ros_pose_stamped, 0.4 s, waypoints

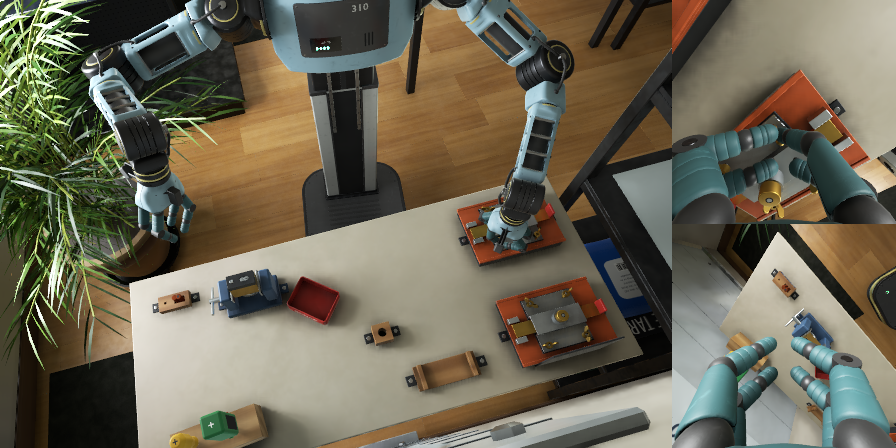R 493 -395 329, 31 -12 -94, -75 58 -32, 14, tips 19 -15 131, 19 15 131, -19 15 131, -19 -15 131. L 495 325 57, 0 0 -100, -56 -83 0, 0, tips 1 -3 131, 19 -13 105, -19 -13 105, -19 13 105. Base. Camera 925 -53 1138, -44 -2 -90, 11 99 -7
right_pose: {position: {x: 0.4925, y: -0.3953, z: 0.3291}, orientation: {x: -0.443, y: 0.881, z: -0.125, w: 0.111}}
right_gripper: {position: 0.0138}
right_thumb: {thumb_x: 0.0190, thumb_y: -0.0148, thumb_z: 0.1311}
right_index: {index_x: 0.0186, index_y: 0.0151, index_z: 0.1313}
right_middle: {middle_x: -0.0186, middle_y: 0.0150, middle_z: 0.1310}
right_ring: {ring_x: -0.0186, ring_y: -0.0150, ring_z: 0.1310}
left_pose: {position: {x: 0.4951, y: 0.3254, z: 0.0575}, orientation: {x: -0.957, y: 0.291, z: -0.001, w: 0.002}}
left_gripper: {position: 0.0000}
left_thumb: {thumb_x: 0.0014, thumb_y: -0.0032, thumb_z: 0.1311}
left_index: {index_x: 0.0186, index_y: -0.0127, index_z: 0.1055}
left_middle: {middle_x: -0.0186, middle_y: -0.0130, middle_z: 0.1052}
left_ring: {ring_x: -0.0186, ring_y: 0.0127, ring_z: 0.1054}
base: {forward: 0.0000, left: 0.0000, turn_left: 0.000}

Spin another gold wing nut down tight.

right_pose: {position: {x: 0.4912, y: -0.3942, z: 0.3299}, orientation: {x: -0.443, y: 0.881, z: -0.125, w: 0.111}}
right_gripper: {position: 0.0140}
right_thumb: {thumb_x: 0.0190, thumb_y: -0.0147, thumb_z: 0.1311}
right_index: {index_x: 0.0186, index_y: 0.0159, index_z: 0.1309}
right_middle: {middle_x: -0.0186, middle_y: 0.0149, middle_z: 0.1310}
right_ring: {ring_x: -0.0186, ring_y: -0.0153, ring_z: 0.1307}
left_pose: {position: {x: 0.5174, y: 0.3535, z: 0.0566}, orientation: {x: -0.957, y: 0.291, z: 0.001, w: 0.000}}
left_thumb: {thumb_x: 0.0004, thumb_y: 0.0008, thumb_z: 0.1321}
left_index: {index_x: 0.0186, index_y: -0.0133, index_z: 0.1056}
left_middle: {middle_x: -0.0186, middle_y: -0.0130, middle_z: 0.1060}
left_ring: {ring_x: -0.0186, ring_y: 0.0131, ring_z: 0.1061}
base: {forward: -0.0002, left: 0.0002, turn_left: 0.001}
